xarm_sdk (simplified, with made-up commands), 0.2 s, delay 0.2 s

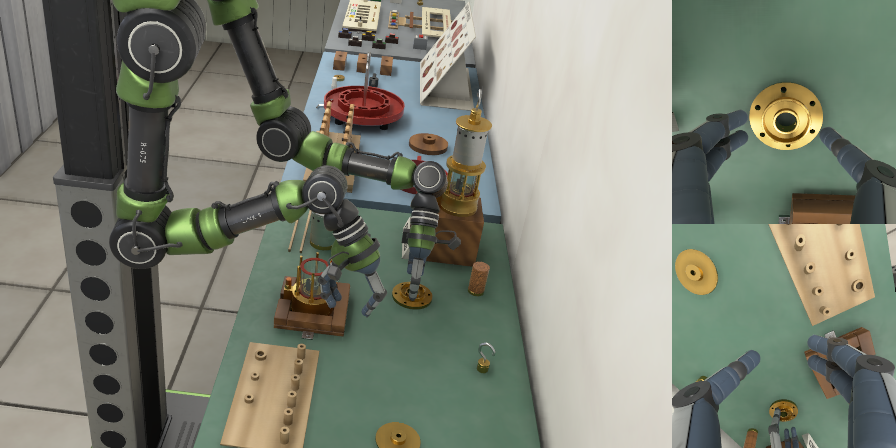R 417 -224 1023, 0 1 -100, -93 37 0, 49, tips 0 -34 145, 12 32 147, -12 32 147. L 554 44 894, 0 1 -100, -6 -100 -1, 74, tips 0 46 145, 12 -45 147, -12 -45 146. Base. Camera 420 -1333 1901, -3 84 -54, 99 9 8
right.set_servo_cartesian([417.0, -224.5, 1022.6, 179.9, 0.4, -111.8])
right.set_gripper_position(328)
right.move_thumb(0.0, -33.6, 145.0)
right.move_index(11.5, 32.4, 146.6)
right.move_middle(-11.5, 32.1, 146.8)
left.set_servo_cartesian([554.5, 44.1, 893.8, -179.4, 0.1, -3.6])
left.set_gripper_position(501)
left.move_thumb(0.0, 46.4, 145.5)
left.move_index(11.5, -45.1, 146.7)
left.move_middle(-11.5, -45.0, 146.2)
base.move(0.0, 0.0, 0.0)

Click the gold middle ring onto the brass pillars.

right.set_servo_cartesian([422.3, -236.4, 1021.7, 180.2, -0.1, -111.8])
right.set_gripper_position(330)
right.move_thumb(0.0, -33.6, 144.9)
right.move_index(11.5, 32.5, 146.7)
right.move_middle(-11.5, 32.9, 146.7)
left.set_servo_cartesian([554.9, 44.1, 894.1, -179.4, 0.0, -3.5])
left.set_gripper_position(505)
left.move_thumb(0.0, 46.8, 145.4)
left.move_index(11.5, -45.2, 146.2)
left.move_middle(-11.5, -45.3, 146.2)
base.move(0.1, 0.0, 0.0)
